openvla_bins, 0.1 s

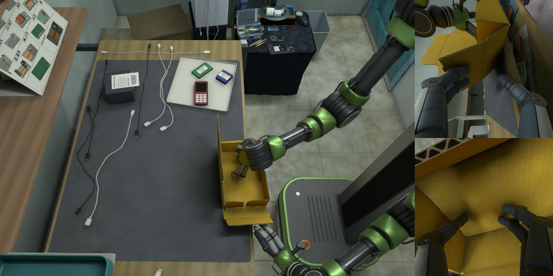R 114 104 1180, -24 48 84, -19 83 -53, 55, tips 0 -36 144, 12 40 145, -12 33 146. L 169 306 1020, -60 -65 47, 1 58 81, 49, tips 0 34 146, 12 -32 147, -12 -32 147. Base. Camera 1890, -1 -51 -86

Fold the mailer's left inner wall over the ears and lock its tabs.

128 128 128 128 128 128 81 128 128 128 128 128 128 128 128 128 127 120 127 129 130 131 99 128 128 128 128 128 128 128 128 128 128 128 128
